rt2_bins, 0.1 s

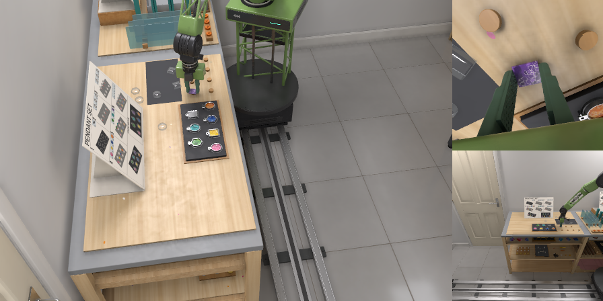R 824 -17 18, 0 0 -100, -20 98 0, 30. Base. Camera 2161 704 1359, -61 -26 -75, -37 93 -3

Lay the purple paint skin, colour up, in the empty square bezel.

0 129 128 134 128 128 126 184 128 128 128
